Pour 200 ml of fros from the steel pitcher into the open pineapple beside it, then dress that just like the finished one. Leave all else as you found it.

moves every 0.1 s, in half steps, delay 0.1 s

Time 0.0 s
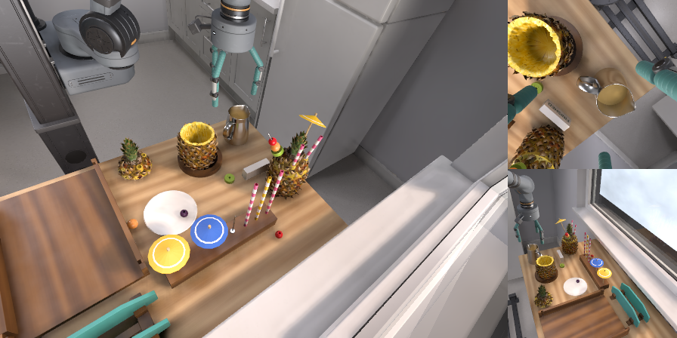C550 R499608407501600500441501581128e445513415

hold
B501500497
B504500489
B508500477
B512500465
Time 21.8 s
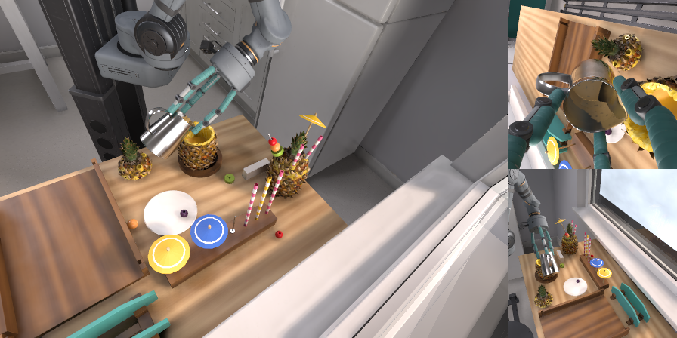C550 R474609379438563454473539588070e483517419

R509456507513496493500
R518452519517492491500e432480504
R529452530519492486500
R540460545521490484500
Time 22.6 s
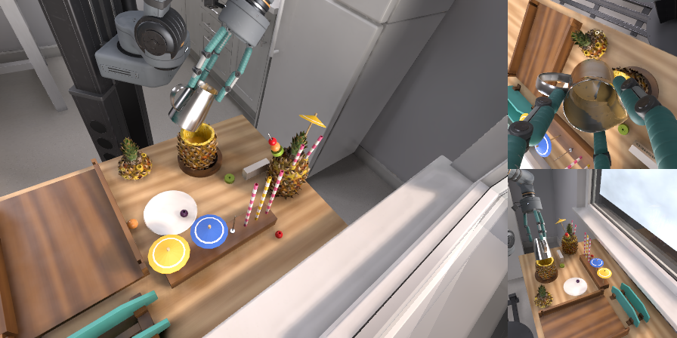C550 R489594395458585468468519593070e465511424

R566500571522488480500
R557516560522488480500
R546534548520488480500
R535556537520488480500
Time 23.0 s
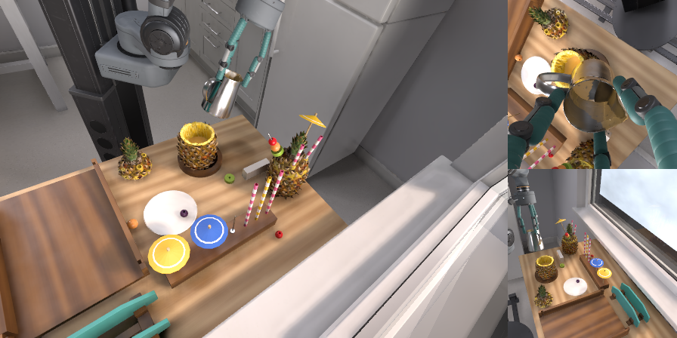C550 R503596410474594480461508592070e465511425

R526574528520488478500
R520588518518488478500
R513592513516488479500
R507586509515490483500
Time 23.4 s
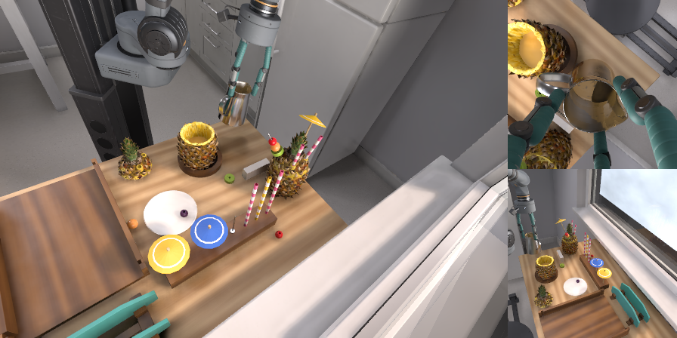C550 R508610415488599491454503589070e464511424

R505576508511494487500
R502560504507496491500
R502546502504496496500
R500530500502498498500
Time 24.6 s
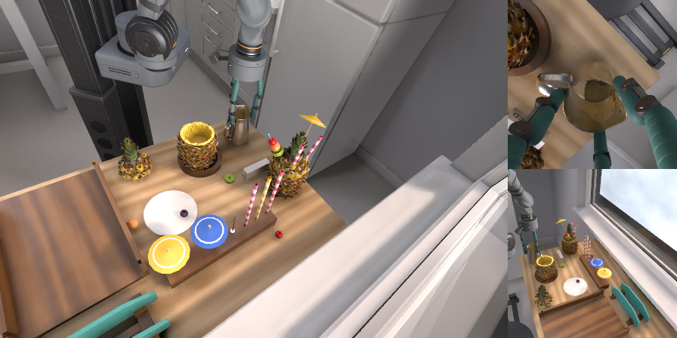C550 R510632417500600500448500585070e471514419

hold
hold
hold
hold
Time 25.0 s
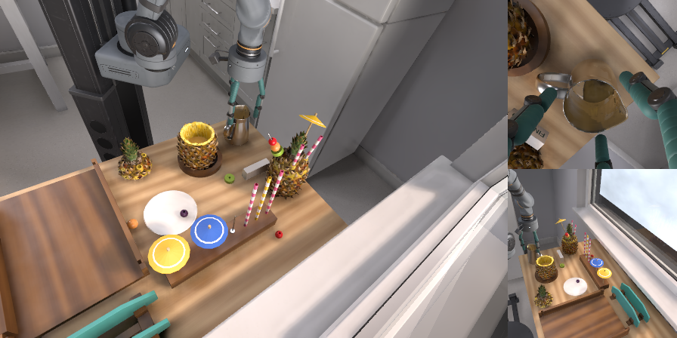C550 R510632417500600500448500585088e471514419

hold
hold
hold
hold
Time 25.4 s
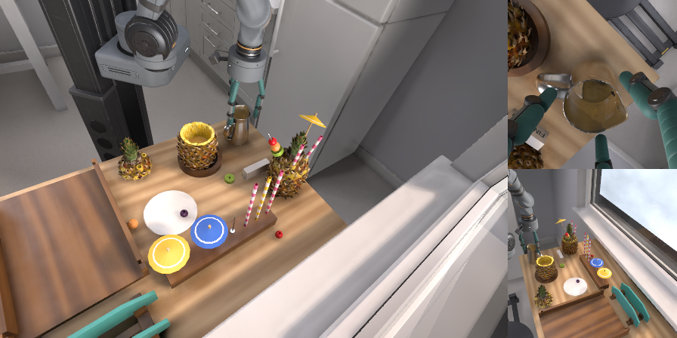C550 R510632417500600500448500585088e471514419

hold
hold
hold
hold
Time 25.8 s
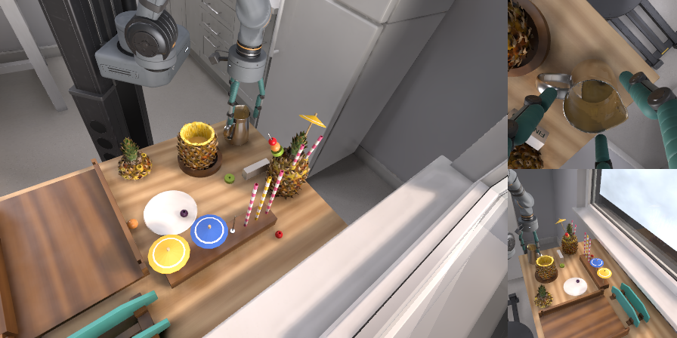C550 R510632417500600500448500585088e471514419

R500494500
R500488500
R500476500
R498466502
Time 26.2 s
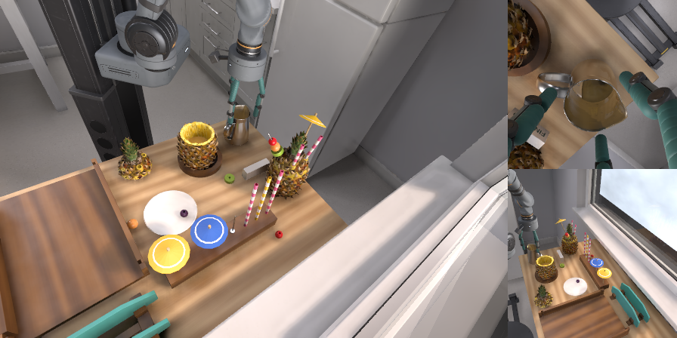C550 R510630417500600500448500585088e469513419

R495454506500496500500
R487446511500494500478
R483450515500492500500
R483458517500490500500
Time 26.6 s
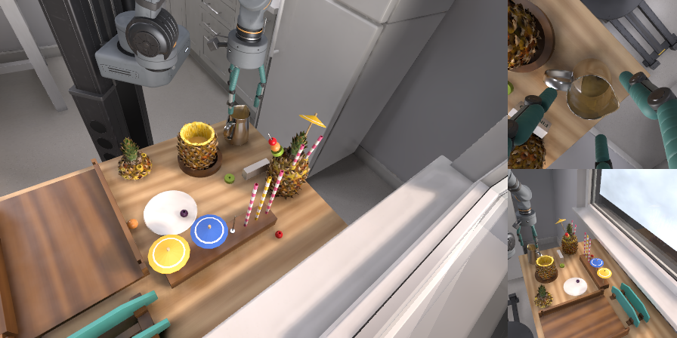C550 R508620419501600500445500584086e459511421

R487472513500492502500
R491482511500494502500
R494492504
hold
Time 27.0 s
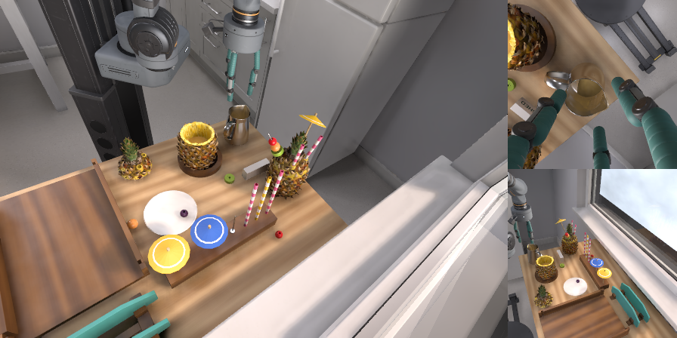C550 R505614421501600500441500581066e454510421

hold
hold
hold
B500500495
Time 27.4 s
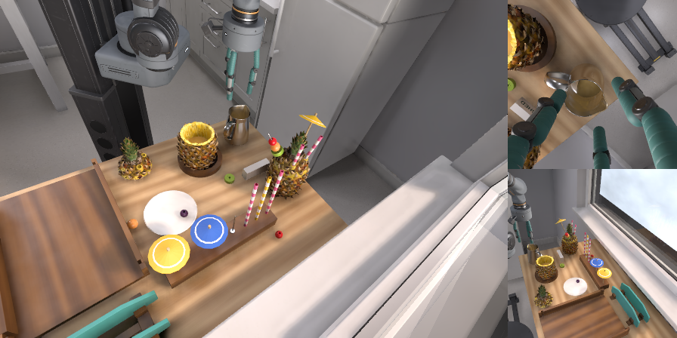C550 R505614421500600500441500581066e454510421

B501500487
B501501477
B501502468
B502502459
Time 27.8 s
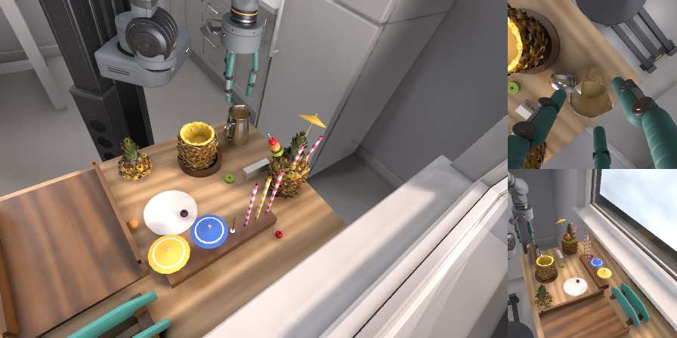C550 R503614417500600500445500583066e452510419

B502502451
B502503444
B503503438
B503504432
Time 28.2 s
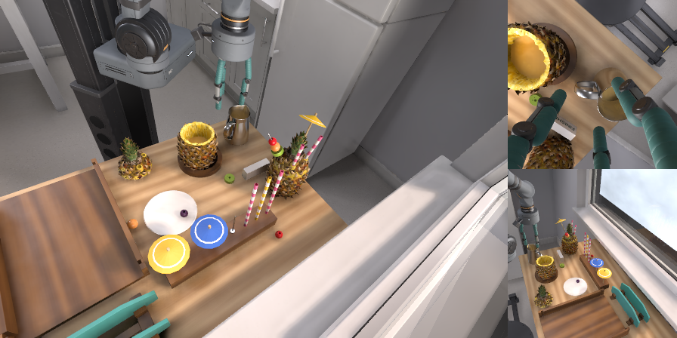C550 R497614405500600500458500591066e447510414

B502504426
B503504423
R500500500 B503505420
B502506419
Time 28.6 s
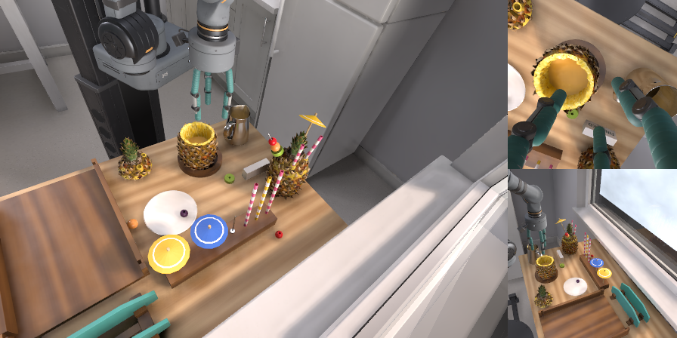C550 R485614389501600500480500598066e438510410

B501506419
B501505419
B502505422
B501505425
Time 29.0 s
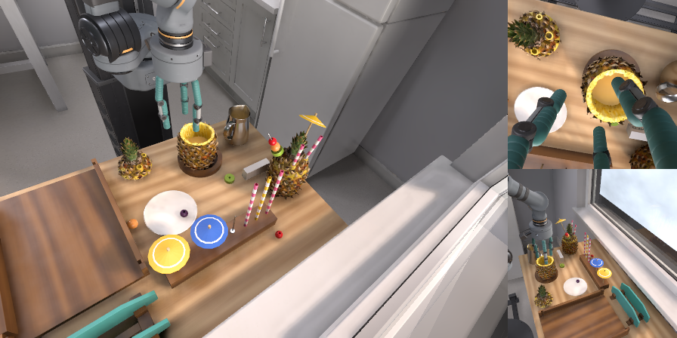C550 R468614377501600500504500600066e427510409

B500505428
B500505434
B500504440
B500503447
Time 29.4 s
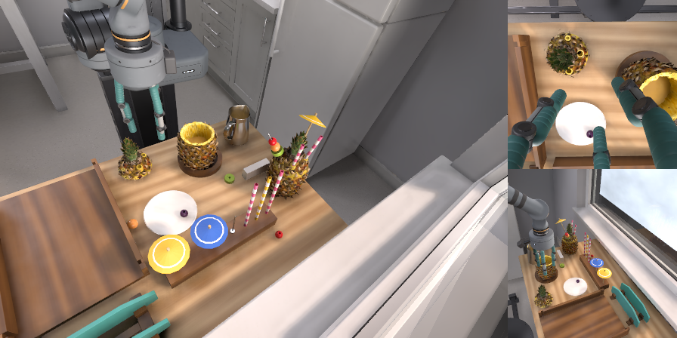C550 R451614371501600500525500597066e418510410

B500503454
B499503463
B499502471
B500501481
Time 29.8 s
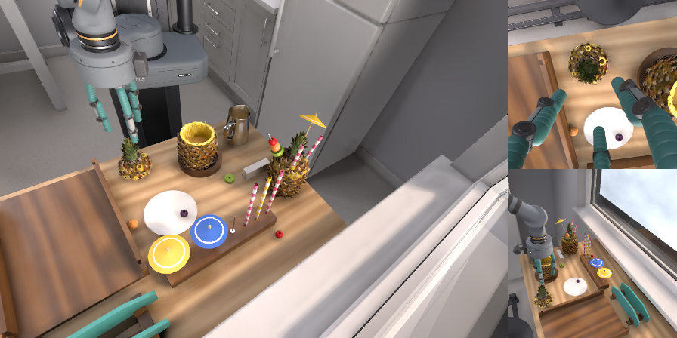C550 R441614368501600500537500593066e413510411

B500500491
hold
hold
hold
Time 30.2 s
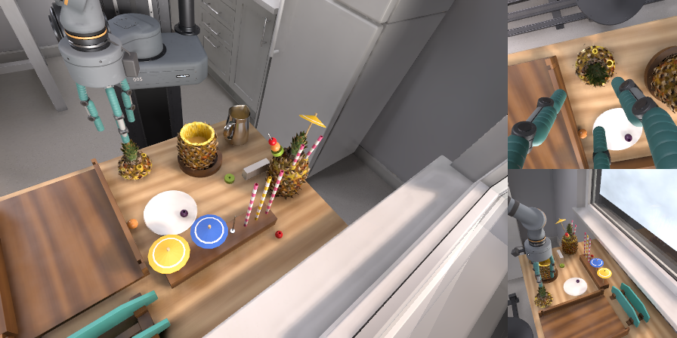C550 R437614368500600500540500592066e412510412

hold
hold
hold
R500508504500492500500
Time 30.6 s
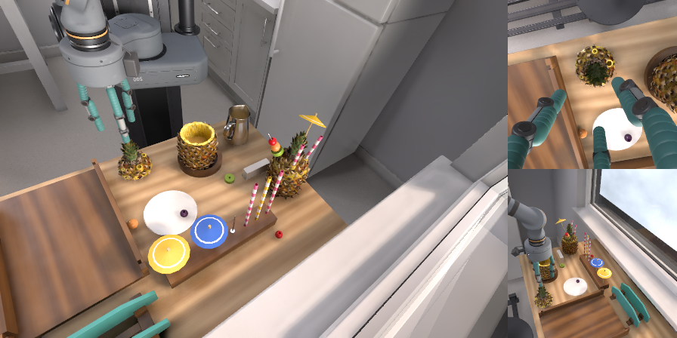C550 R438614368500600500540500592066e412510412

R501518510500484500500
R501526514500476500500
R501530516500472500500
R501528516500476500500
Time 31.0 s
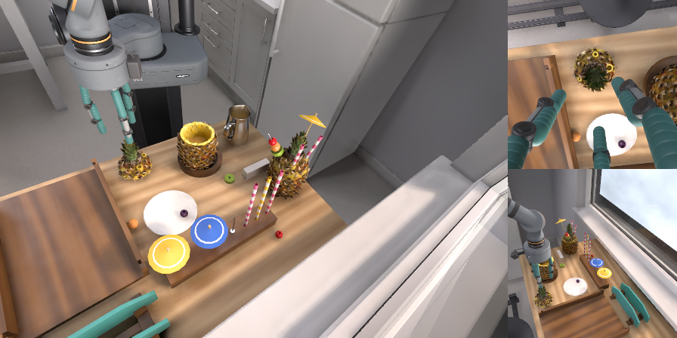C550 R438618370500600500527500596066e413511411

R501520512500480500500
R500510506
hold
hold
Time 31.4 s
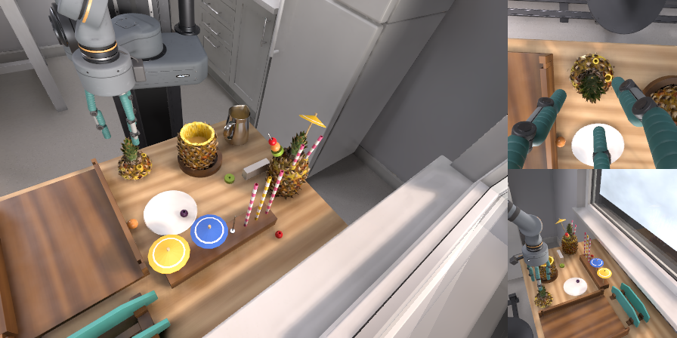C550 R438622372500600500515500599066e413511410

hold
R500508500e497504490
R500518500e499504484
R498530500e506506479
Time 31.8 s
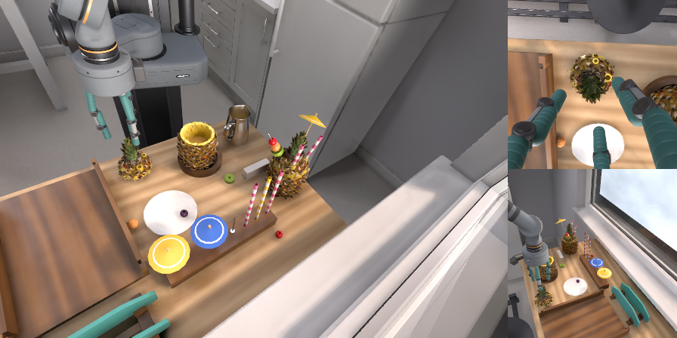C550 R438623372500600500516500599066e413511408

R498538500e512510475
R498550500500498500500e515516469
R498554500e517524466
R498548500e516522473
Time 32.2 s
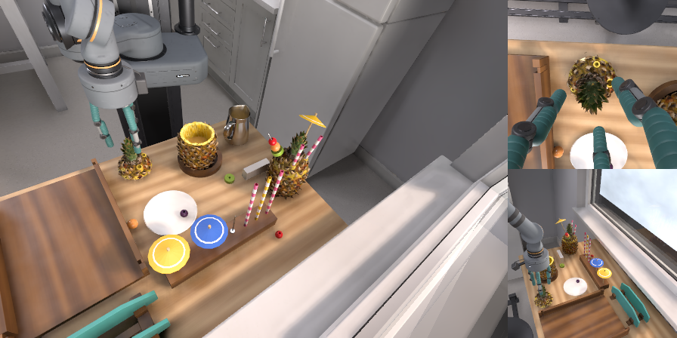C550 R438633372499600500515500599066e417515401

R500538500e510522481
R500528500
R500516500
R500506500
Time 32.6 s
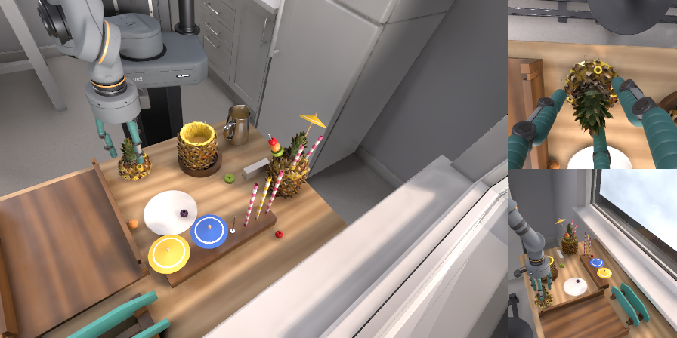C550 R438641372500600500515500599066e419518398

R500502500
hold
hold
R500500500500500500472
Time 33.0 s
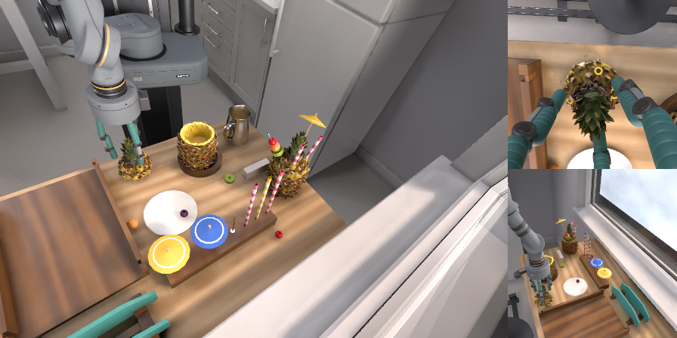C550 R438641372500600500515500599066e419518398

hold
hold
hold
hold
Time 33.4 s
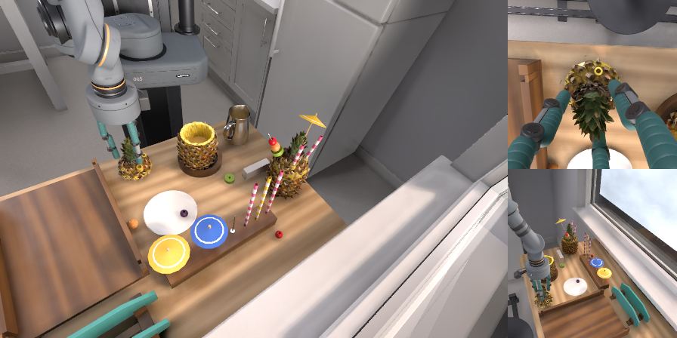C550 R438641372500600500515500599047e419518398

hold
R500498500500500500497
R502494500
R502486500
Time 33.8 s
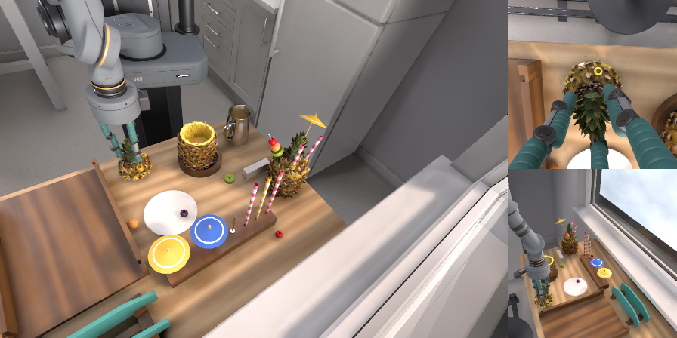C550 R438641372500600500515500599039e419518398

R500476500
R500470500
R500472498
R500480500
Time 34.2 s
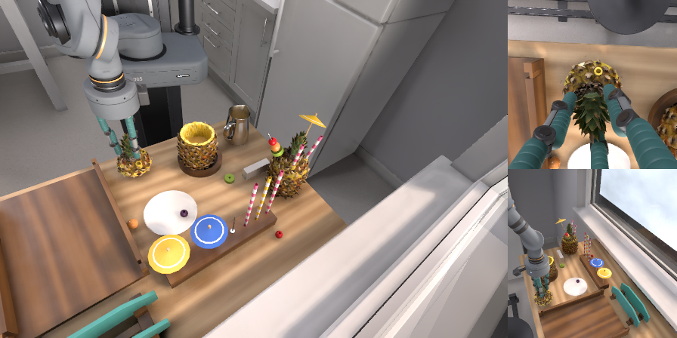C550 R438636372500600500515500599039e416515402

hold
R500498500
hold
hold
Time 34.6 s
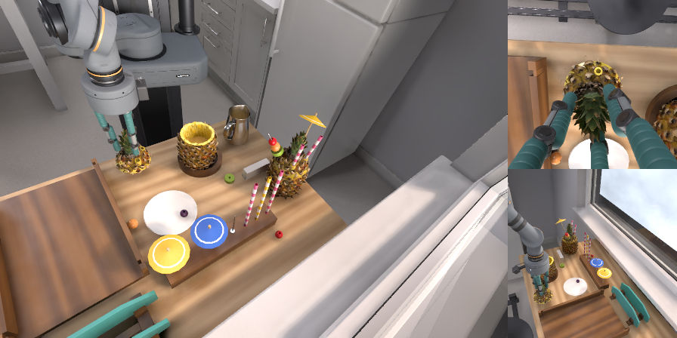C550 R438634372500600500515500599039e416515402

R504488502500506500500
R510472503500512500500
R522450504500524500500
R533430505500534500500
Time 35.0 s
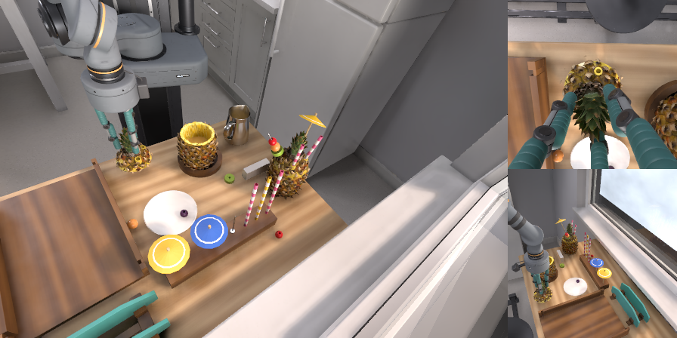C550 R439630373500600500521500598039e414513406

R541416509500544500500
R549410510500548500500
R563422513500550500500
R576442516500552500500
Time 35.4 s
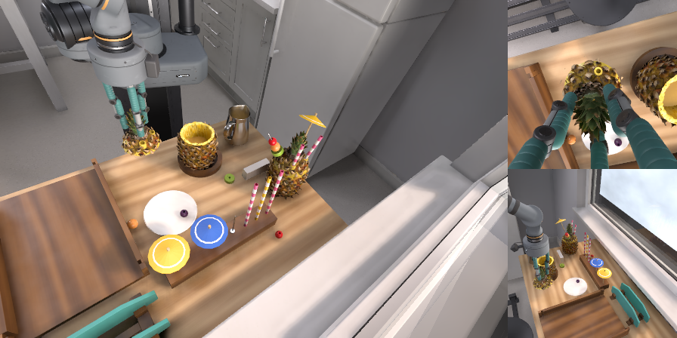C550 R449612375500600500552500585039e412511412

R590466519500552500500
R598484522500548500500
R596496522502544500500
R586500519500540500500
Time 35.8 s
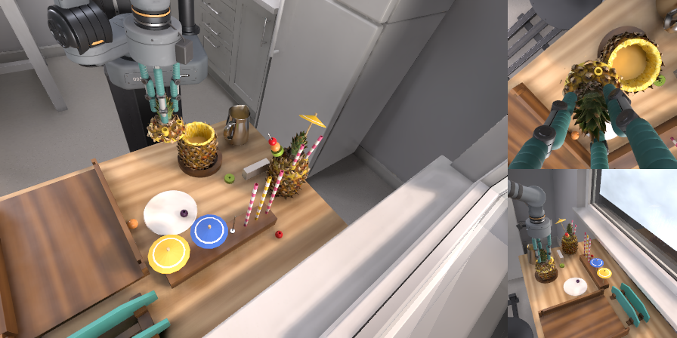C550 R468605379499600500580501560039e424511407

R561500513500528498500
R537498509500516498500
R514498503500508498500
hold
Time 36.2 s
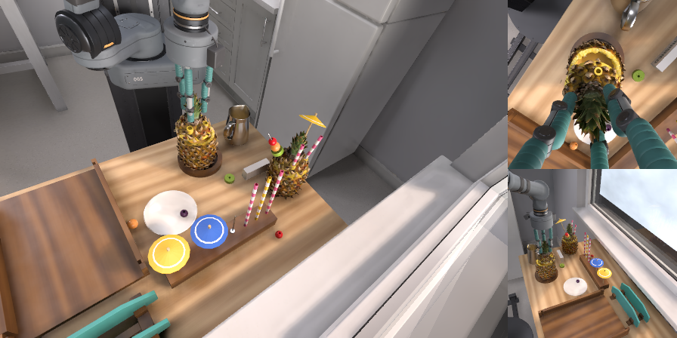C550 R480605382499600500590501545039e431512405

hold
hold
R500502504
R503506508
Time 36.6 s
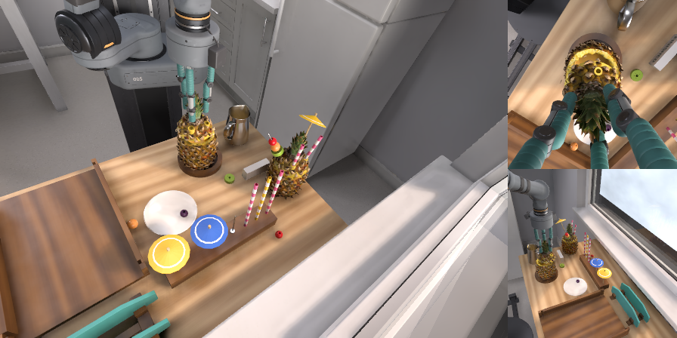C550 R480605382500600500590500544039e430512406

R503510512
R503514514
R503516512
R503518508
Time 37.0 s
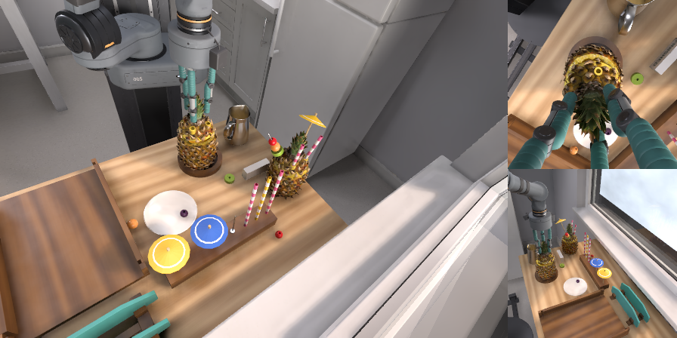C550 R481608384500600500590500544039e431512406

R502518506
R500516502
R500514500
R500510500
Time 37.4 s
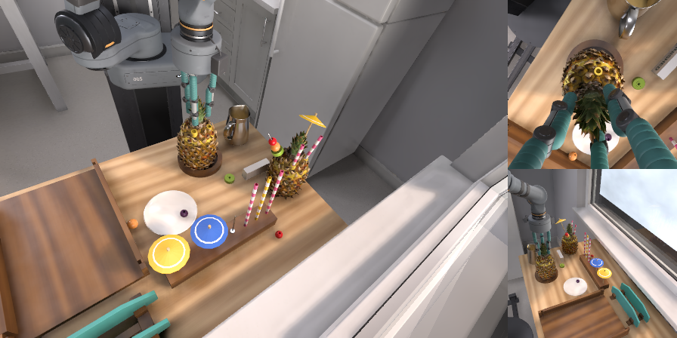C550 R481612385500600500590500544039e433513405

hold
hold
hold
R500502500500500502518
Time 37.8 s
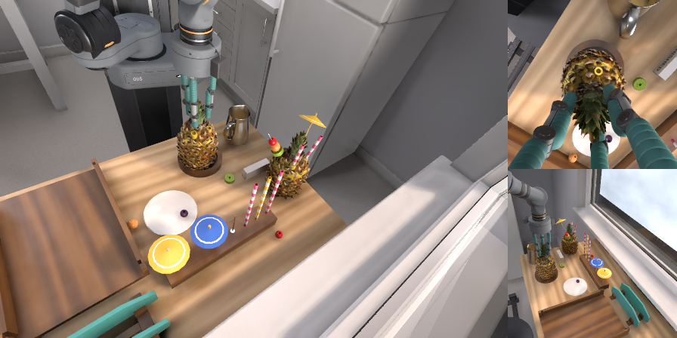C550 R481613385500600500590500544039e433513405

hold
hold
hold
hold
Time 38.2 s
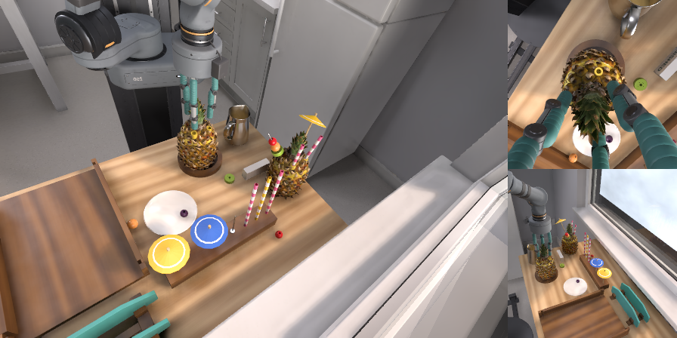C550 R481613385499600500590501544058e434513405

hold
hold
hold
R500490500
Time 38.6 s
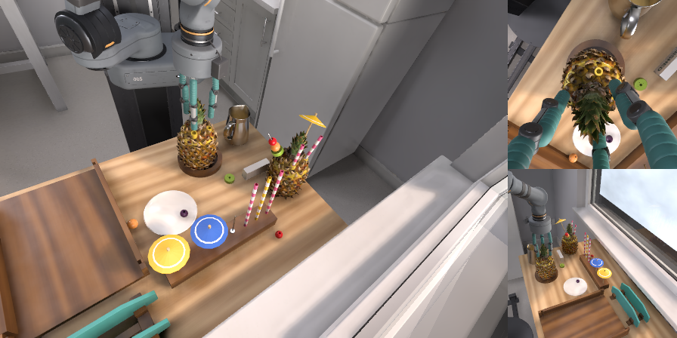C550 R481613385499600500590501544057e433513405

R500478500
R500462500
R500448500
R502432498
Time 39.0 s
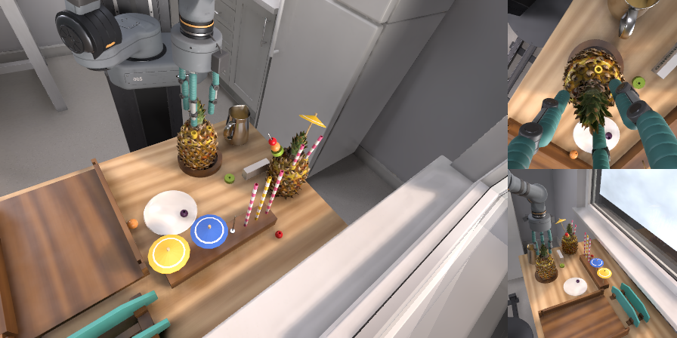C550 R481607385499600500590501544058e431512406

R502422496500498500500
R509428487500486500500
R518444474500474502500
R529466460500458502500
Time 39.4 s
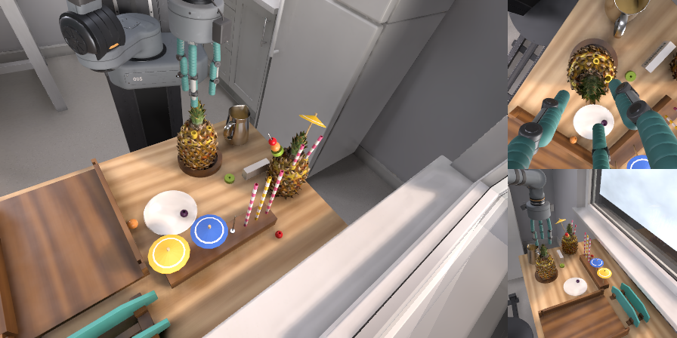C550 R482593384500600500588500548057e429511407

R540482445500442500468
R545492432500430500500
R548500426500424500500
R550502424500422500500
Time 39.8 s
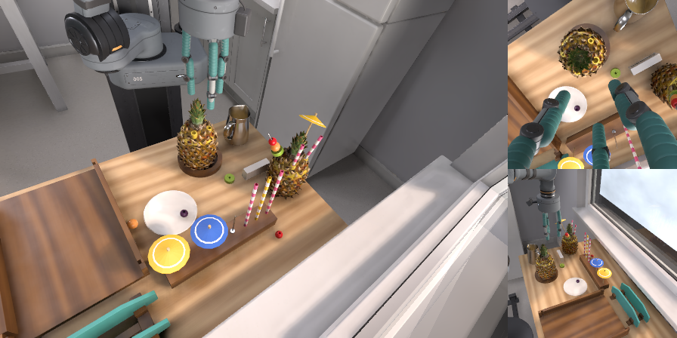C550 R489587373500600500562500579053e439513401

R550502426500424500500
R545502436500432498500
R536502447498442498500
R525500462498458498500
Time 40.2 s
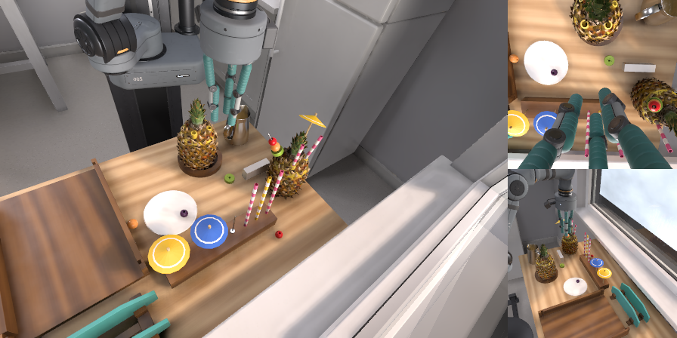C550 R501588356500600501506499600026e455519389

R516500477498474498500
R507500487498488500500
hold
hold
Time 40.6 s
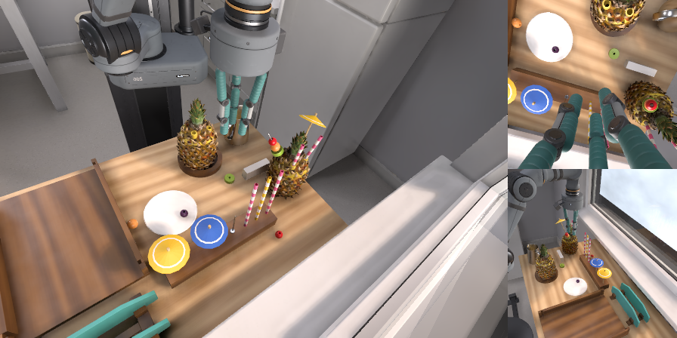C550 R503588351500600500489500599026e458521387

hold
R500494500
R500482500e498488498
R500466500e498472496
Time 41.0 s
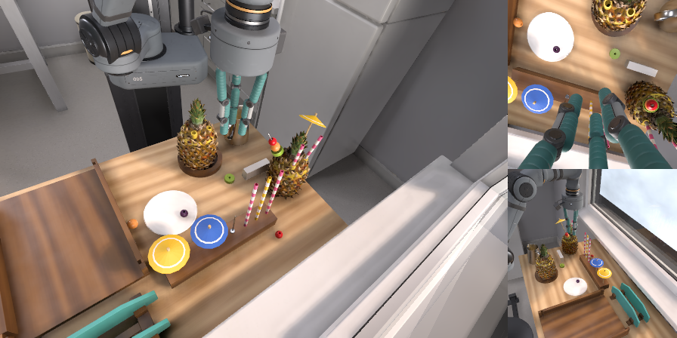C550 R504587351500600500489500599025e458520387

R500456500e498458498
R500456500e498456500
R500466500e498462500
R500482500e498478502
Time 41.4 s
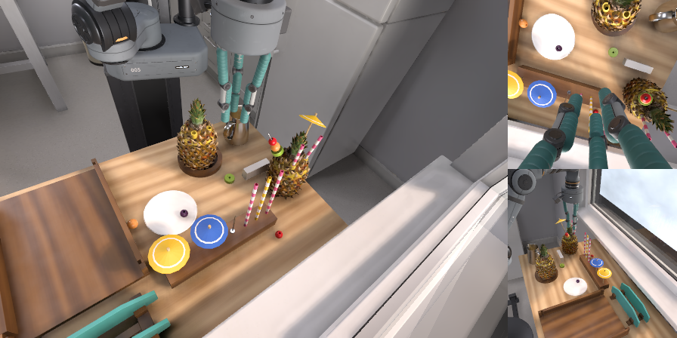C550 R504578351500600500489500599026e458511387

R500496500
hold
hold
hold
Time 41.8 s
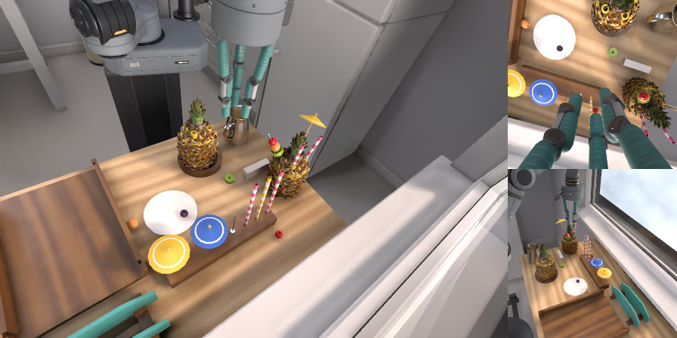C550 R504577351500600500489500599025e458510387

R505506492
R513514483
R521526468
R530534455
